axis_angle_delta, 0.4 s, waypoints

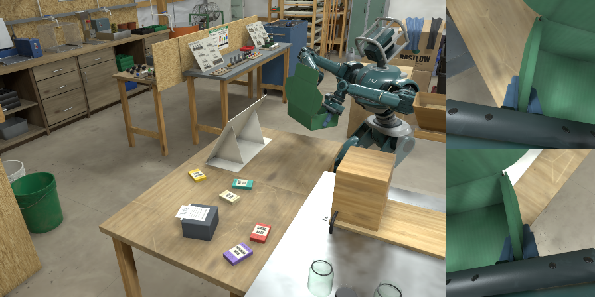R 507 -60 958, 51 1 -86, 1 -100 0, 9. L 497 181 957, 49 0 -87, 1 -100 0, 9. Base. Camera 1499 1598 1696, -27 -85 -46, -95 32 -4

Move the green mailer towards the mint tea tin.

right position: 0.1 -0.4 0.0; rotation: 0.20 -0.09 -0.97 0.4; gripper: 0.4
left position: 0.0 0.2 0.1; rotation: 0.43 -0.70 0.58 0.2; gripper: 0.4
base: -0.5 -4.4 -8.5
